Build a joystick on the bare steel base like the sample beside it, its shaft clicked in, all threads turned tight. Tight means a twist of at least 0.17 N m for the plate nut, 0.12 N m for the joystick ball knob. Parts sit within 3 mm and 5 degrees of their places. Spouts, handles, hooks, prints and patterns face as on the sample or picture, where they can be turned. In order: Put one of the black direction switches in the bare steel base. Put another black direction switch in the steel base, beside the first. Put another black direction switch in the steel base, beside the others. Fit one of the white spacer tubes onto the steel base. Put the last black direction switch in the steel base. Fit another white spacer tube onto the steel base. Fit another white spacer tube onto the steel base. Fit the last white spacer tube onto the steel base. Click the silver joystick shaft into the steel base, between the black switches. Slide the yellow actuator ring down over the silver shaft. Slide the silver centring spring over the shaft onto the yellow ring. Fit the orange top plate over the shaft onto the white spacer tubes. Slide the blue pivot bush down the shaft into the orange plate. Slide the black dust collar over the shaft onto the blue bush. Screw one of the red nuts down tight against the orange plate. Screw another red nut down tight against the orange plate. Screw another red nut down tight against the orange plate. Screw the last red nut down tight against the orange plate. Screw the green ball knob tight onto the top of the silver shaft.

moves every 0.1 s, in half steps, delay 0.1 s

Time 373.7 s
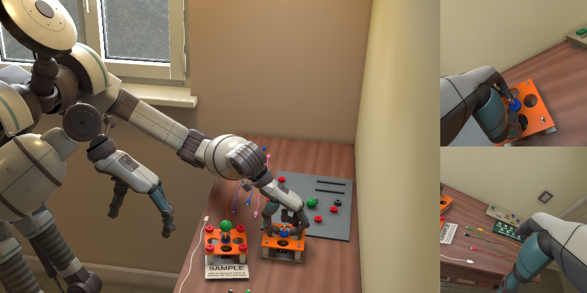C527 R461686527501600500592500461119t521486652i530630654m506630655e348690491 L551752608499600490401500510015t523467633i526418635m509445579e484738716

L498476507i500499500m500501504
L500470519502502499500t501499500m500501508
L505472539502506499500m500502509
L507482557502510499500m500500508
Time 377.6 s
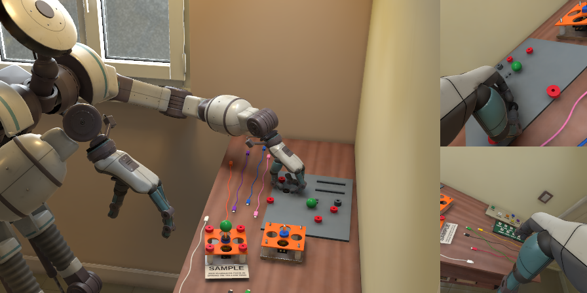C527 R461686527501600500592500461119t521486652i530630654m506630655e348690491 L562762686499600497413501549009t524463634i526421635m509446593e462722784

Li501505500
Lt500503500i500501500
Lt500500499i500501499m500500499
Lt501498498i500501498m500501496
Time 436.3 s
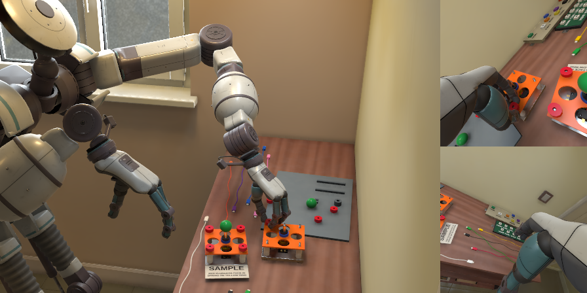C527 R461686527501600500592500461119t521486652i530630654m506630655e348690491 L539748619501600500426501567011t521456652i534423654m508426653e501651742

L503500503499552503500
L503500501499548503500
L504500501499548503500e500500500
L504500501501548502500e501524508
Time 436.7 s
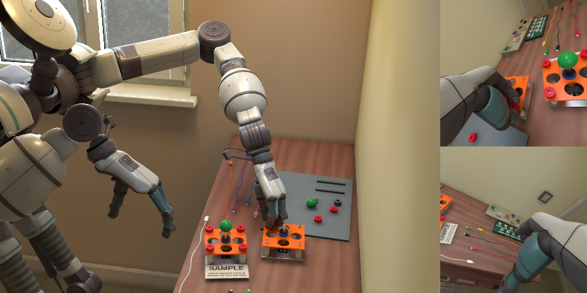C527 R461686527501600500592500461119t521486652i530630654m506630655e348690491 L539748619500600499455501589011t521456652i534423654m508426653e499649746

L504500501500550500500e504560511
L502500499501550502500e505586513
L502500499499550503500e504590505
L502500499499554503500e504588494
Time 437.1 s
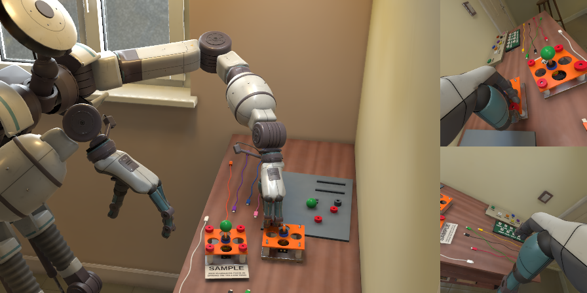C527 R461686527501600500592500461119t521486652i530630654m506630655e348690491 L539747619500600499488501599011t521456652i534424654m508426653e500659747

L502500499500564500500e507596476
L501500497500576500500i497518493e513602451
L503500497501588502500e515586427
L503502497501600502500
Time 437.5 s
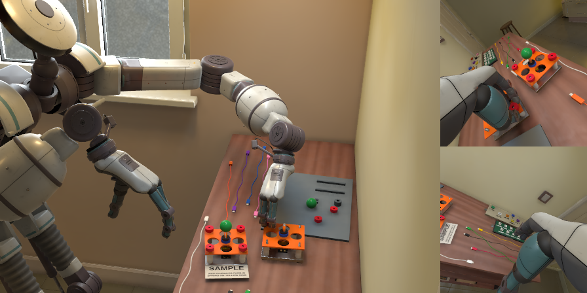C527 R461686527501600500592500461119t521486652i530630654m506630655e348690491 L540747619499600498534502594011t520456652i534424654m508426653e501678744

L502500495502606499500e525516379
L500500494502600499500
L498500494504588499500e517488390
L497500497504566499500e511480418
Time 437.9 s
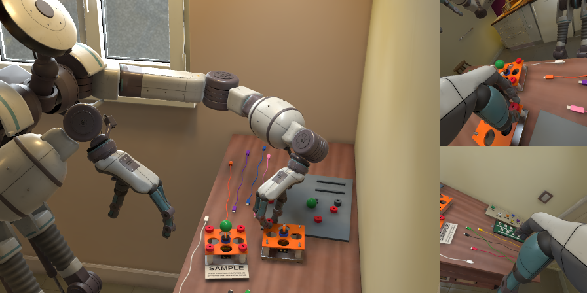C527 R461686527500600500592500461119t521486652i530630654m506630655e348689491 L541748619498600497586503551011t520456652i535424654m508426653e505685723

L497500497504540499500t503478492i497512496m500508497
L497500499504506499500t500493498i499504499m500502499
L498500501504476499500t499500500i500499500m500499500
L499500503502446499500t500500499e497494558
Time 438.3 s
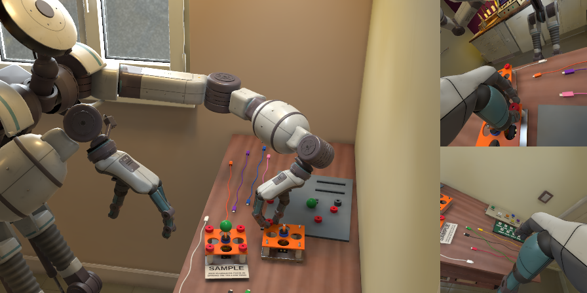C527 R461686527500600500592500461119t521486652i530630654m506630655e348690491 L541748619498600498595502532013t520458652i535424654m508425653e506683713

L499498504500424500500t501500500i500499500m500499500
L500498506497402503500t501500500i500499500m500499500
L498498507491390505500t501502500i500497500m500497500e471502635
L498496507487394507500t501503500i500495500m500496500
